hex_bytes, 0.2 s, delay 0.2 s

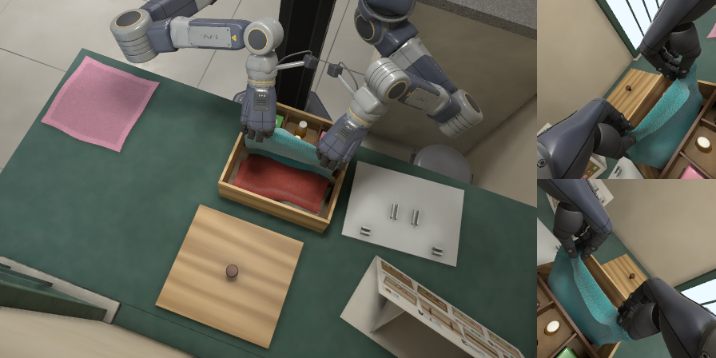R 50 908 467, 1 100 1, -2 1 -100, 0, tips 17 34 124, 21 50 126, 4 47 125, -13 47 121, -27 49 109. L 195 908 410, 0 100 0, 66 0 75, 0, tips 18 -37 123, 22 -54 127, 3 -48 126, -12 -47 122, -27 -49 109. Base. Camera 1130, 6 93 36, 100 -7 0

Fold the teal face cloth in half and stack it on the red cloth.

7CE88087A80D7FD7E0FFB8008008008008008008008008008008008008008008007CB786880800800800FFF800800800800800800800800800800800800800800800800800800
